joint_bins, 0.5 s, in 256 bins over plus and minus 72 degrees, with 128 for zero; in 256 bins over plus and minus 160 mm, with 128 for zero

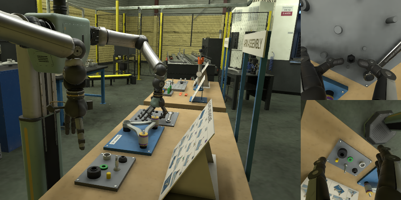R joints 117 74 -133 127 -72 -4 5, 374 -370 149, -1 0 -100, -71 71 1, 126, tips 0 -75 145, 23 74 147, 0 74 147, -23 74 147. L joints 86 52 -121 96 -56 -6 -11, 480 340 9, -1 1 -100, 82 58 0, 30, tips 0 25 129, 23 -103 129, 0 -23 130, -23 -100 131. Torso joints 856. Base. Camera 857 -1073 499, -28 93 -24, 96 29 3

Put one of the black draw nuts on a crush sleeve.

128 128 128 128 128 128 128 255 128 128 128 128 128 128 128 128 128 128 128 128 126 127 128 126 130 128 127 49 128 125 127 128 128 128 128 132 128 128 128 128 128 128 128 128
